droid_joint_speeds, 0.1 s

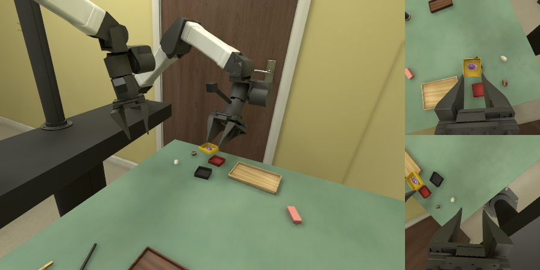R joints 62 15 106 51 104 -62, 291 -38 112, 28 1 -96, -81 -53 -24, 45. L joints 16 50 65 63 58 86, 480 45 86, -12 -52 -85, -94 33 -7, 39. Camera 587 -454 334, -25 88 -41, 95 30 6

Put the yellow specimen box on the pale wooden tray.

[0.00, -0.01, 0.01, 0.00, 0.00, 0.00, 0.39, -0.17, 0.18, -0.21, -0.30, 0.06, 0.61, 0.53]
